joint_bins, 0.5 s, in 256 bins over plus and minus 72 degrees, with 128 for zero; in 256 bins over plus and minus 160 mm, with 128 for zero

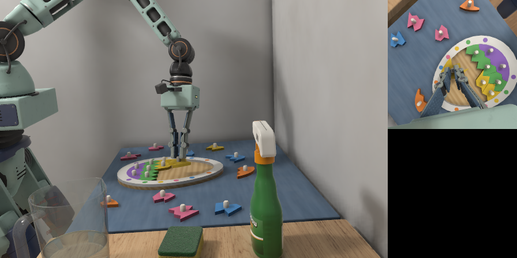R joints -29 51 -33 104 18 38 103, 489 -42 85, -9 -26 -96, -92 38 -1, 12. Torso joints 387. Base. Camera 542 -1088 373, -1 98 -21, 100 -1 -6

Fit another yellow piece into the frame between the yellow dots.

128 130 125 134 140 131 148 0 128 128 128 128
